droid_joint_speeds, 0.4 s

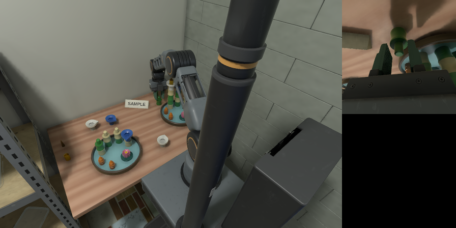R joints 18 53 69 0 66 2, 585 -170 56, -12 4 -99, -34 -94 0, 32. Torso joints 518. Base. Camera -175 357 704, 59 -48 -65, -61 -79 4

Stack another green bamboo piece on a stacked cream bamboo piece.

[0.00, 0.02, -0.01, 0.00, -0.02, 0.00, 0.90, 0.000, 0.000, 0.000, 0.000]
